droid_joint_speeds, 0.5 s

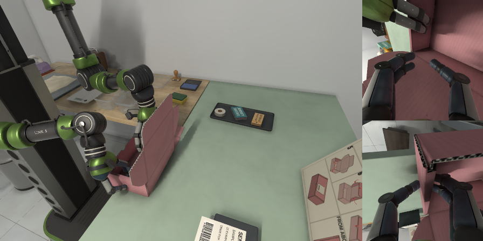R joints -25 -7 104 -36 -89 -62, 479 -108 36, 38 18 -91, -9 98 16, 16, tips 0 -12 141, 12 23 145, -12 20 145. L joints -19 7 103 -2 -100 -65, 520 -9 125, 21 -65 -73, 3 75 -66, 30, tips 0 24 146, 12 -23 147, -12 -23 147. Torso joints 701. Base. Camera 818 -402 588, -31 74 -59, 93 36 -4

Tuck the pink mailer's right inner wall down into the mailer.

[0.00, 0.00, 0.00, 0.00, 0.00, 0.00, 0.99, 0.000, 0.000, 0.000, 0.000, 0.000, 0.000, 0.000, 0.000, 0.000, -0.17, 0.18, -0.37, 0.31, 0.17, 0.22, 0.77, 0.000, 0.000, 0.000, 0.000, 0.000, 0.000, 0.000, 0.000, 0.000, 0.000, 0.000, 0.000, 0.000]
